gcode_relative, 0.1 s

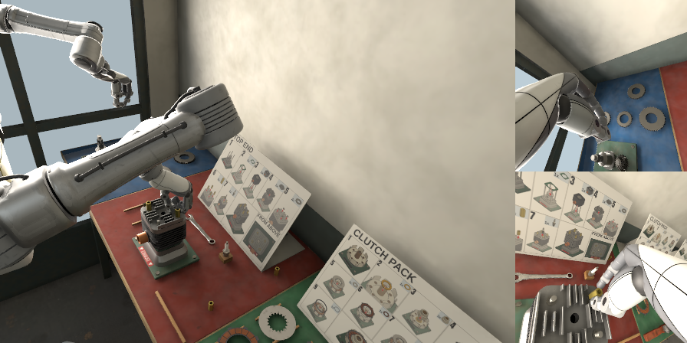R 490 -25 1044, 0 -1 -100, 83 -55 0, 8, tips 16 33 134, 16 67 136, 7 47 80, -11 43 71. L 504 439 1169, 0 0 -100, -87 -50 0, 0, tips 19 -44 122, 19 -58 124, 7 -47 74, -11 -45 65. Base. Camera 155 -748 1757, 53 62 -58, 80 -59 11

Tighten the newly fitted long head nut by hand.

T1 G91 G1 X0.5 Y0.3 Z0.0 A0.0 B0.0 C11.2 S7.6
